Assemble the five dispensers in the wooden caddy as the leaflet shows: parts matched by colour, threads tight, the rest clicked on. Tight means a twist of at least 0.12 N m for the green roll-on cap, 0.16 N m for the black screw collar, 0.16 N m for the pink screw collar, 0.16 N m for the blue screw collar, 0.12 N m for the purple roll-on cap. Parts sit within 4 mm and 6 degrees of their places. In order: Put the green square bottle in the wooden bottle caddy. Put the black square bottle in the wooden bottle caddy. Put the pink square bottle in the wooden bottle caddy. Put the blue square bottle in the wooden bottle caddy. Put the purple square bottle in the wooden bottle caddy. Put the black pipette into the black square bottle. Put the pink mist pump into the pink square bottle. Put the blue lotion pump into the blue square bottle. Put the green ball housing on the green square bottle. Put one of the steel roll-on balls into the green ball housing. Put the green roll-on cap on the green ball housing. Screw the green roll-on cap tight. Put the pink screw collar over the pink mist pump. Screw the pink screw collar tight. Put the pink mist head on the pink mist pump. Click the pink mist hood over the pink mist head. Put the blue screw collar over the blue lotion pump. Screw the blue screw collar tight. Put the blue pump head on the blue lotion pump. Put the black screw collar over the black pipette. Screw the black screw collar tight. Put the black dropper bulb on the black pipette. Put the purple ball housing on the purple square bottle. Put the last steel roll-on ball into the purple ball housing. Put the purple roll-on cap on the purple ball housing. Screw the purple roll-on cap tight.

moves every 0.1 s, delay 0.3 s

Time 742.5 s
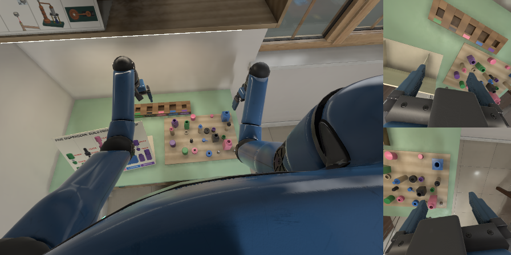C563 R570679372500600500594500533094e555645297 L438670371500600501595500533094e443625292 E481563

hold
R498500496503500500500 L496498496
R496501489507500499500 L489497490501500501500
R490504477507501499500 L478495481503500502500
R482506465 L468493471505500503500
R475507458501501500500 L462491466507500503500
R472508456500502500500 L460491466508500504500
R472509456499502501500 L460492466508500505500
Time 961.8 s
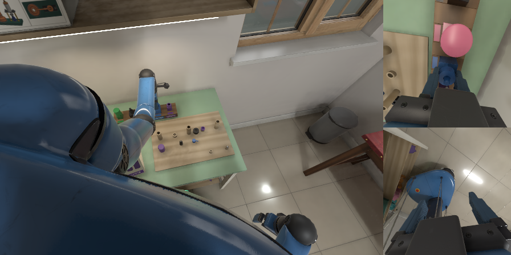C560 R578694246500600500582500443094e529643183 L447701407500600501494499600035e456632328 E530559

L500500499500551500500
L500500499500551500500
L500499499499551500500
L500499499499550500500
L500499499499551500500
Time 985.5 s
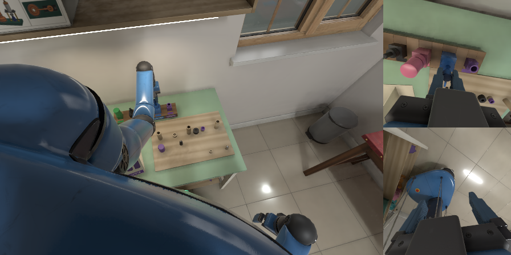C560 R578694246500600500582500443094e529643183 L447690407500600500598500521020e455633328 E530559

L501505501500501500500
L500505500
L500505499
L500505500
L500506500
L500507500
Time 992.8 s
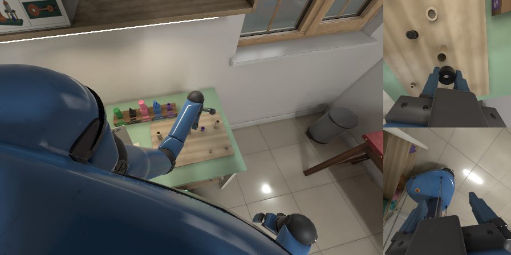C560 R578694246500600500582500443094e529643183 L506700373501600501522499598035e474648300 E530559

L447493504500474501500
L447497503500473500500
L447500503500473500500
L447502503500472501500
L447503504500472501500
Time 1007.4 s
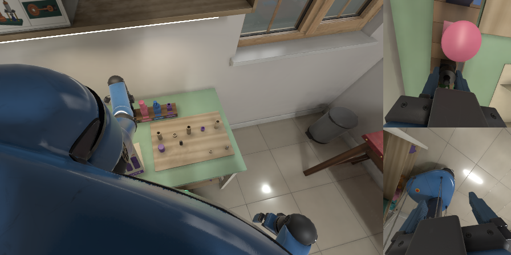C560 R578694246500600500582500442094e529643183 L409705399499600500507500400036e439630327 E530559

L500499499500547500514
L500500499500529500509
L500500500500510500500
hold
L500499500
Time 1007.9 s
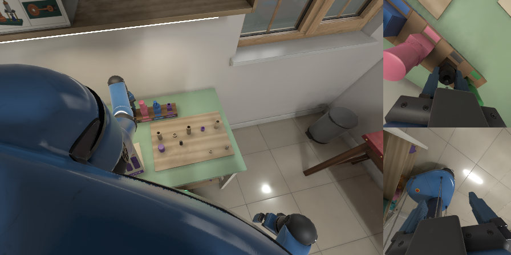C560 R578694246500600500582500443094e529643183 L409705399499600500423500437036e439630327 E530559

L500500500500500500500
L500500500
hold
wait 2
L500500499500478500500
L500500499500457500500
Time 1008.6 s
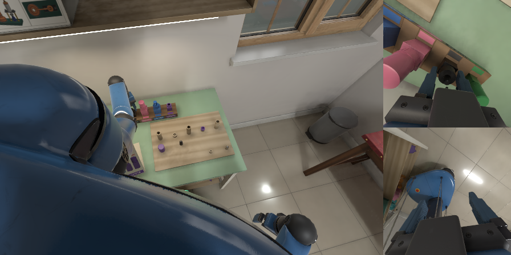C560 R578694246500600500582500442094e529643183 L409705399499600500417500444045e439630327 E530559

L500499500500450500500
L500499500500449500500
L500500500500449500500
L500500500499449500500
L500499500499449500500
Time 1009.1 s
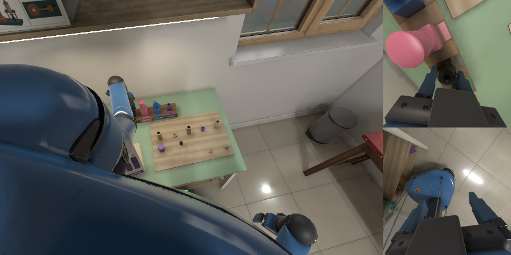C560 R578694246500600500582500443094e529643183 L409705399500600500465500406045e439630327 E530559

L500499500500450501500
L500500500500449501500
L501500500500449500500
L501500500500449500500
L500500499499449500500
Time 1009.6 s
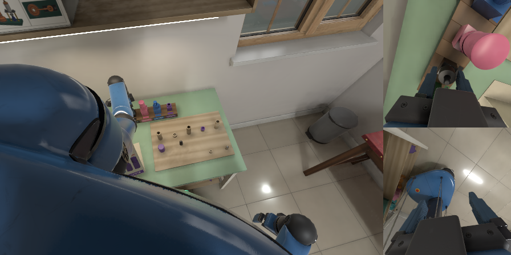C560 R578694246500600500582500443094e529643183 L409705399500600500558500418045e439630327 E530559

L500500500499450500500
L500499500500450500500
L500499500500449500500
L500500500500449500500
L500500500500449501500
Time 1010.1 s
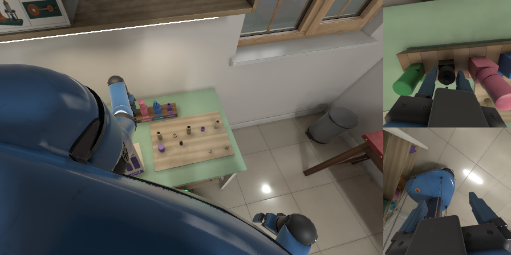C560 R578694246500600500582500443094e529643183 L409705399500600499600500502045e438629327 E530559

L500500500500449501500
L500500500500449500500
L500500500500449500500
L500499500500450500500
L500499500500449500500
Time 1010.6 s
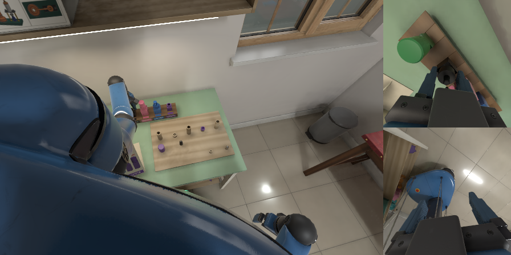C560 R578694246500600500582500443094e529643183 L409705399500600500554500584045e439630327 E530559

L500500499500449500500
L500500500500450500500
L500500500499449500500
L500499500499449500500
L500500500500449501500
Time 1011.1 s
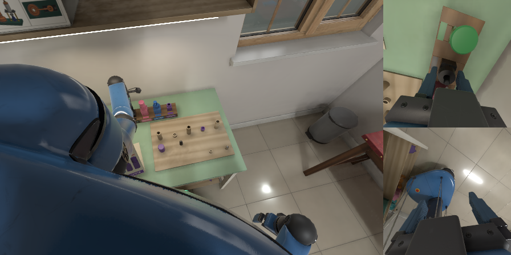C560 R578694246500600500582500442094e529643183 L409705399500600501460500592045e439630327 E530559

L500500500500449501500
L500500500500450500500
L500499500500454500486
L500499500500471500500
L500500500500490500500
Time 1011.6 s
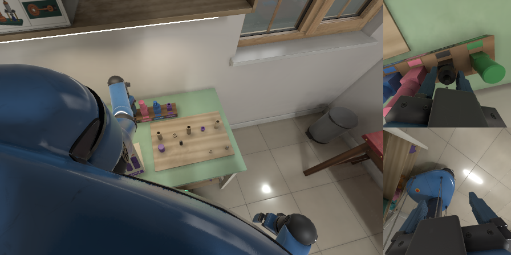C560 R578694246500600500582500443094e529643183 L409705399500600500402500518045e439630327 E530559

L500500500500498500500
hold
hold
L500500500500500500492
hold
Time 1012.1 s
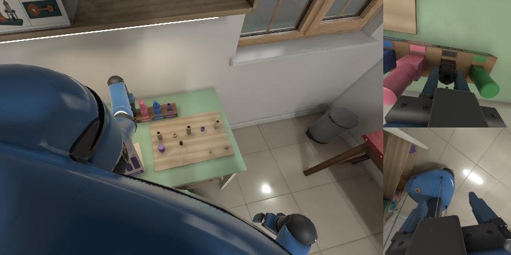C560 R578694246500600500582500442094e529643183 L409705400500600500402500482036e438630327 E530559

hold
L500500499500522500500
L500500499500544500500
L500500500500550500500
L500500500500551500500
L500500500500551500500
L500500500500550499500
L500500500500551499500
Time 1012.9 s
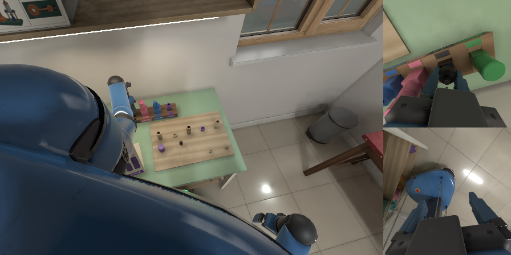C560 R578694246500600500582500442094e529643183 L409705399500600500410500543035e438630327 E530559

L500500500501551500500
L500500500501551500500
L500500500500551499500
L500500500500551499500
L500500500500551500500
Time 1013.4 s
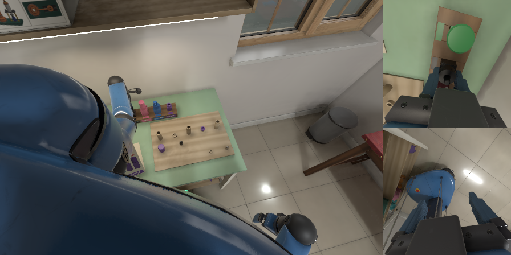C560 R578694246500600500582500442094e529643183 L409705399500600500485500599035e439630327 E530559

L500500500500551500500
L500500500500551499500
L500500500500550499500
L500500500501551500500
L501500500501551500500
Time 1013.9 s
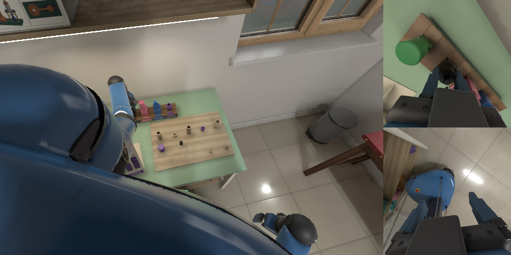C560 R578694246500600500582500443094e529643183 L409705399500600500574500567035e438629327 E530559

L501500500500551499500
L500500500500551499500
L500500500500551499500
L501500500500551500500
L501500500500551500500
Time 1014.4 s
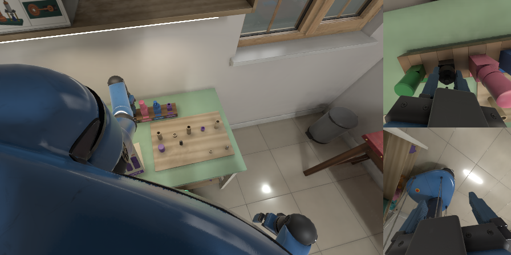C560 R578694246500600500582500443094e529643183 L409705399500600500597500477035e439630327 E530559

L500500500500551499500
L500500500500550499500
L500500500501551500500
L500500500501551500500
L501500500500551500500
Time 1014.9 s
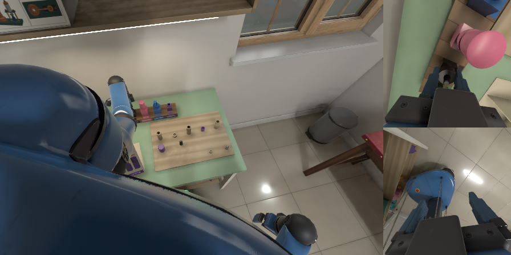C560 R578694246500600500582500443094e529643183 L409705399500600499535500406035e438629328 E530559

L501500500500551500500
L500500499500550499500
L500500499500547499515
L500500500500529500509
L500500500500510500500
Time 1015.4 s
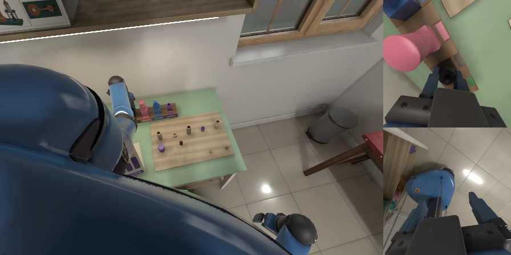C560 R578694246500600500582500442094e529643183 L409705400499600500442500418035e439630327 E530559

hold
hold
L500499500500500500500
hold
hold
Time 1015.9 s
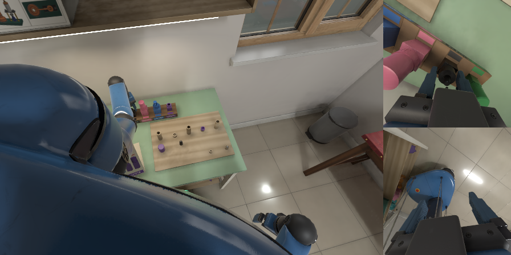C560 R578694246500600500582500443094e529643183 L409705399500600500417500444044e439630327 E530559

hold
L500500499500478500500
L500500500500456500500
L500500500499450500500
L500500500499450500500
L500499500500449501500
L500499500500448501500
L501500500500449500500
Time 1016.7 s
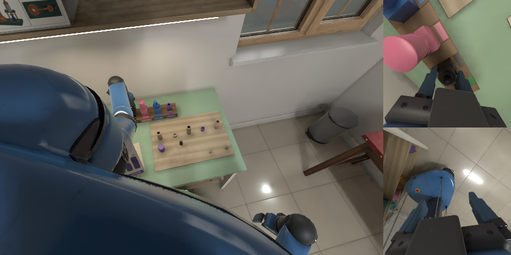C560 R578694246500600500582500443094e529643183 L409705399500600500465500406044e438629327 E530559

L500500500500449500500
L500499500500449500500
L500499500500449500500
L500500499499449500500
L500500499499449500500
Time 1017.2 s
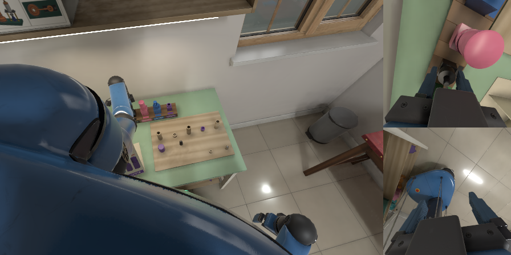C560 R578694246500600500582500443094e529643183 L409705399500600500550500414044e438629327 E530559

L500500500500449501500
L500500500500449501500
L500500500500449500500
L500499500500449500500
L500499500500449500500
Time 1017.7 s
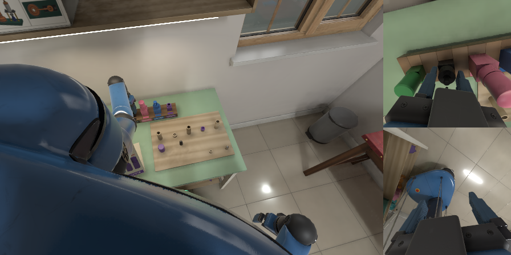C560 R578694246500600500582500443094e529643183 L409705399500600500600500494044e439630327 E530559

L500500500500449500500
L500500500500449500500
L500500500500449500500
L500500500500450500500
L500500500500453500485
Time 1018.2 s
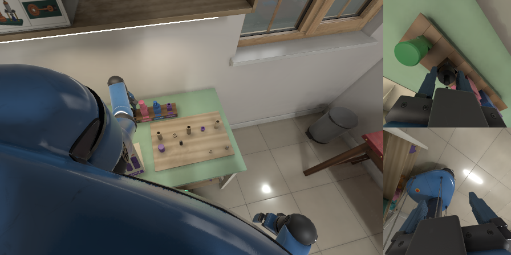C560 R578694246500600500582500442094e529643183 L409705399500600500560500580044e438630327 E530559

L500500500500471500500
L500499500500490500500
hold
hold
hold
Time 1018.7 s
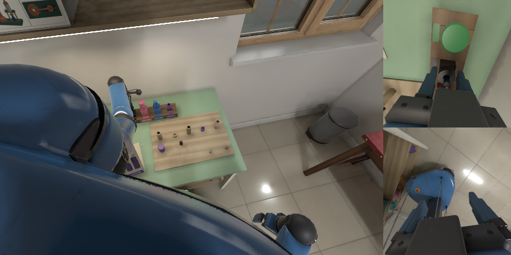C560 R578694246500600500582500443094e529643183 L409705399500600501482500598044e438630327 E530559

hold
hold
L501500500500521500490
L501500500500543500500
L500500500500550500500
L500500500500551499500
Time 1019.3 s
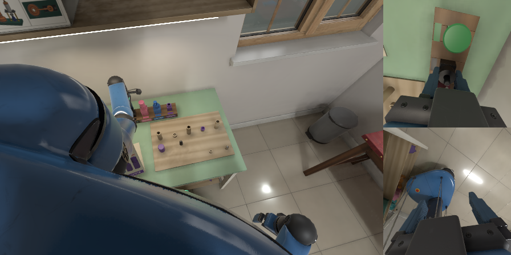C560 R578694246500600500582500442094e529643183 L409705399500600501485500599035e438630327 E530559

L500500500500551499500
L500500500500551500500
L500500500500551500500
L500500500500551500500
L500500500500551500500
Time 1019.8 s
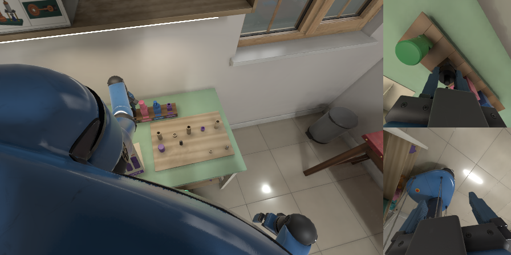C560 R578694246500600500582500443094e529643183 L409705399500600500579500561035e438629327 E530559

L500500500500551500500
L500500500500552499500
L500500500500552499500
L500500500501553500500
L500500500501549500500
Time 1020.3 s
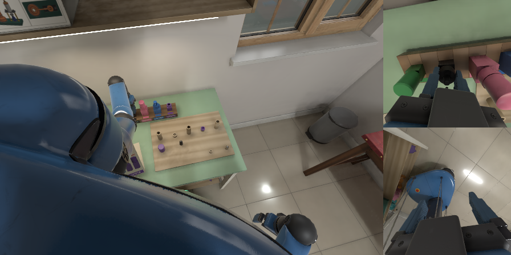C560 R578694246500600500582500442094e529643183 L409705399500600500598500479036e438629327 E530559

L500500500500531500500
L500500500500512500490
L500500500500504500490
L500500500500502500490
hold
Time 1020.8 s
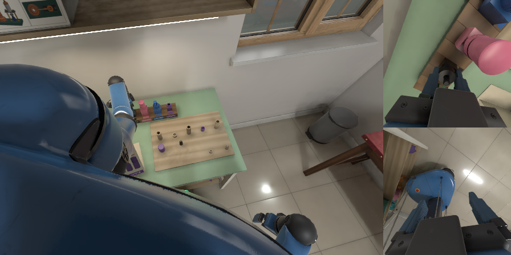C560 R578694246500600500582500443094e529643183 L409705399499600500557500418036e438629327 E530559

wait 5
L500500500500501499514
L500500500500501499511
hold
hold
hold
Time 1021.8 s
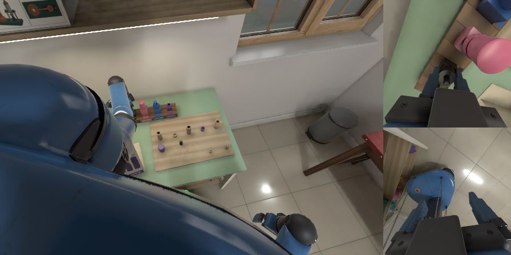C560 R578694246500600500582500443094e529643183 L409705399500600500557500418035e438629327 E530559

L500500500
hold
hold
L500491500
L501481500
L503473498500498500500
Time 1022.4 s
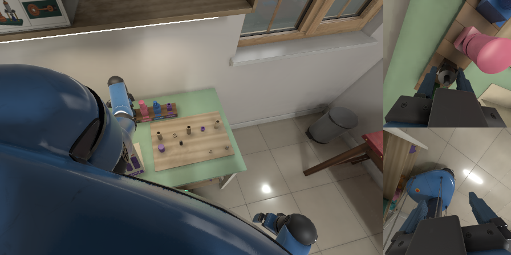C560 R578694246500600500582500442094e529643183 L409706399500600500556500417046e438629327 E530559

L507470495500495500500
L517476489499492500500
L528486482499489500487
L537496478500486500500
L542504475500484500500
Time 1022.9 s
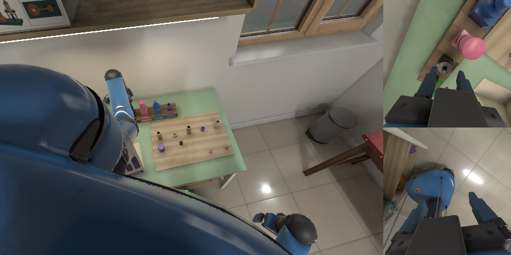C560 R578694246500600500582500442094e529643183 L411693398500600500560500420046e440632324 E530559

L544507473499482500500
L544507473499481500500
L543508473499480500500
L543508474500479500500
L544508474500479500500
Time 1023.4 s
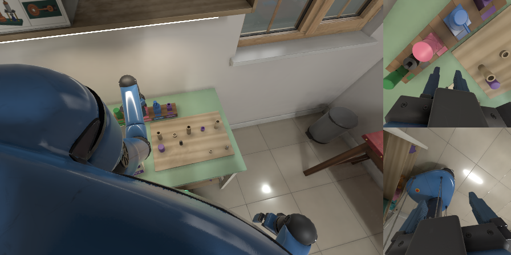C560 R578694246500600500582500443094e529643183 L433693385499600500581501441033e451644310 E530559

L543508473499479499500
L542507473499480499500
L543507474500480500500
L543507474500481500500
L542508474500482499500
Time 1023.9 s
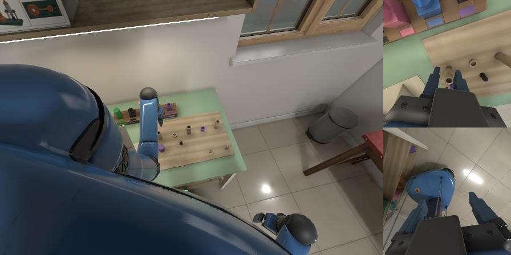C560 R578694246500600500582500443094e529643183 L457697370500600500597500477033e460650293 E530559

L540509476500484499500
L537510478500487500500
L528513483500490500500
L518514489500493499500
L509511495499496499500
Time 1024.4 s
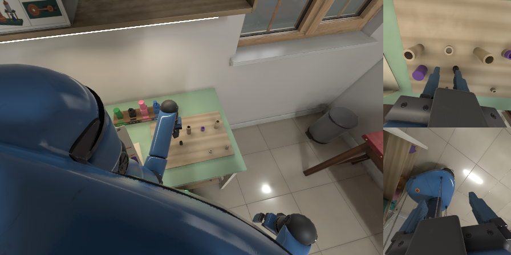C560 R578694246500600500582500443094e529643183 L480701356499600500599501511033e463653280 E530559

L503507499
hold
L500501500
hold
hold
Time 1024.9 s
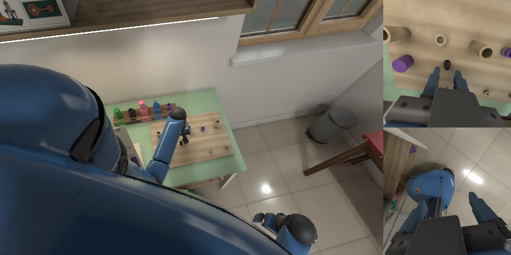C560 R578694246500600500582500442094e529643183 L487707352500600499598500520033e463653276 E530559

hold
L500507499
L500516499501500500500
L500522500
L500524500
L500520500
L500514500
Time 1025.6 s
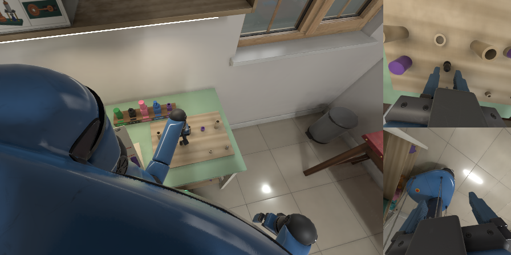C560 R578694246500600500582500442094e529643183 L487711352500600500598500520033e463653276 E530559

L500508500
L500504500
hold
L500500500
L500500500500500500481
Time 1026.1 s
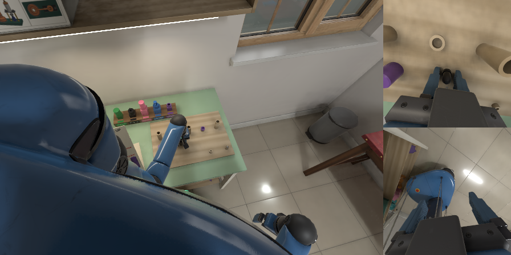C560 R578694246500600500582500443094e529643183 L487720352500600500598500520033e463653276 E530559

hold
hold
hold
hold
hold
L500500500500500500492
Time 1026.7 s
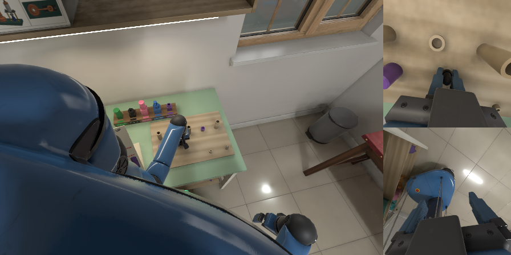C560 R578694246500600500582500442094e529643183 L487721352500600500598500520021e463653276 E530559

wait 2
L499490500
L497479501500499500500
L489469503
L479463506500498500500
L467467510500497500500
L459474514499497500500
L454482517499498500500
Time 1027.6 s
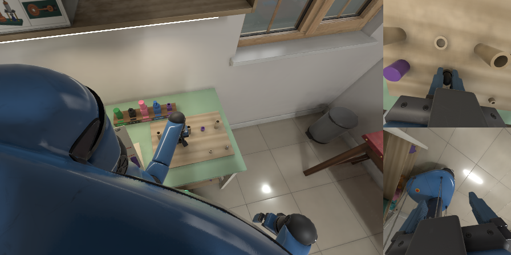C560 R578694246500600500582500443094e529643183 L485712352500600500598500521020e463653275 E530559

L452488520500498501500
L452492522500497501500
L452494523500497501500
L453494525500497500500
L454494527500497500500
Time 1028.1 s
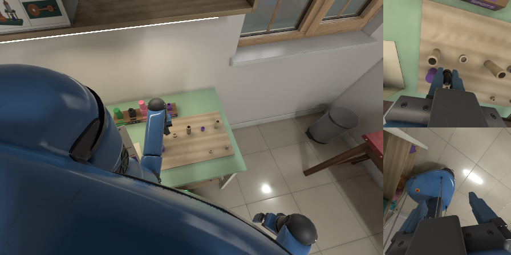C560 R578694246500600500582500442094e529643183 L462699360501600500597499525020e462653282 E530559

L455495530500497501500
L456495531500497501500
L457494532500497501500
L459494533501497501500
L463494534501497500500
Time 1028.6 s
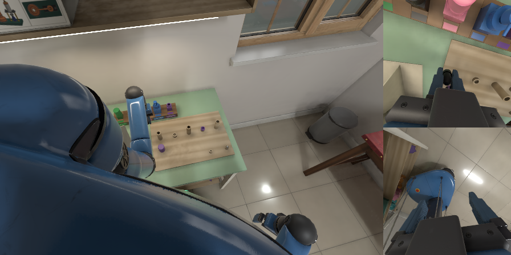C560 R578694246500600500582500442094e529643183 L435696377501600500595499532020e453647302 E530559

L466495533
L472497527500499501500
L480500520500499501500
L489502512501499500500
L495502506
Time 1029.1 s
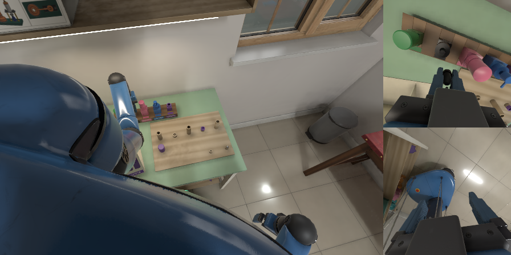C560 R578694246500600500582500443094e529643183 L415693393501600500593499536020e443637319 E530559

hold
L500500500
hold
hold
hold
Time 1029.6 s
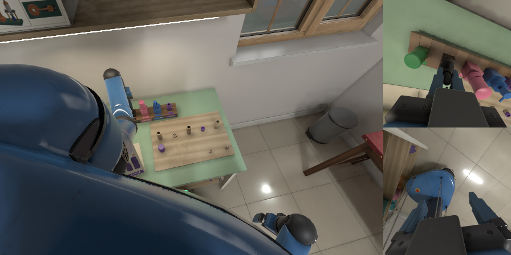C560 R578694246500600500582500443094e529643183 L409694399501600500593499537020e439631326 E530559

L500502501
L500504501500500501500
L500505500
L501506499
L500506500
L500505500
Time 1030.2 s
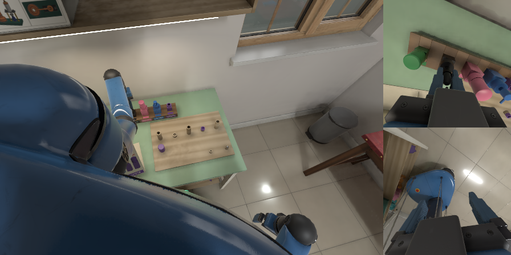C560 R578694246500600500582500443094e529643183 L409695400500600500593500537020e439631326 E530559

L500504500
L500505499
L500505500
L500505500
hold
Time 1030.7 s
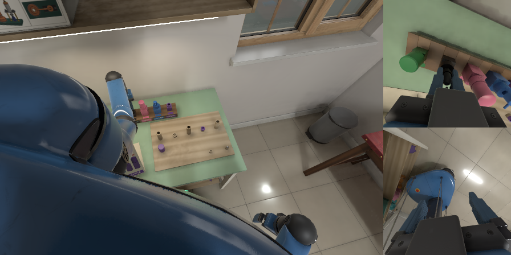C560 R578694246500600500582500442094e529643183 L409698400500600500593500537020e439631326 E530559

hold
L500502500
L500500500500500500515
L500500500500500500511
hold
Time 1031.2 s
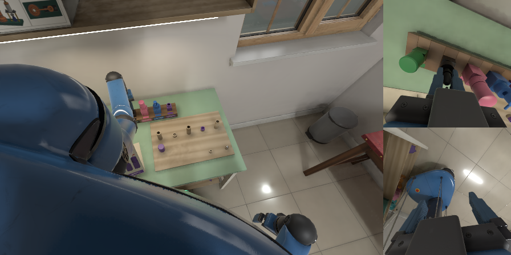C560 R578694246500600500582500443094e529643183 L409699400499600500593500537020e439630327 E530559

hold
hold
hold
hold
hold
